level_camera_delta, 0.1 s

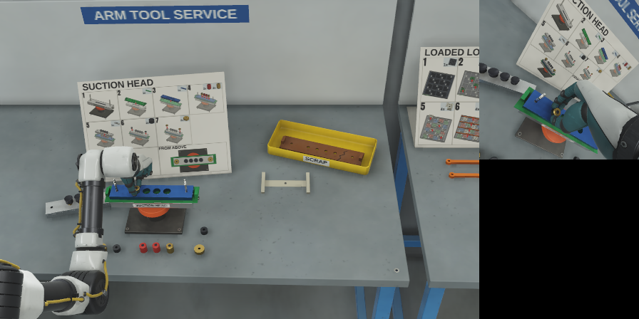R -344 1258 1182, 0 100 -1, 5 1 100, 14, tips 14 29 125, 24 56 126, 6 60 126, -10 43 56, -22 42 51. Base. Camera 1379, -3 70 71, 100 5 0

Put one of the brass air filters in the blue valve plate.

R500500500500500500521t500489500i500518499m500512500r500498502l500498502 B500500500
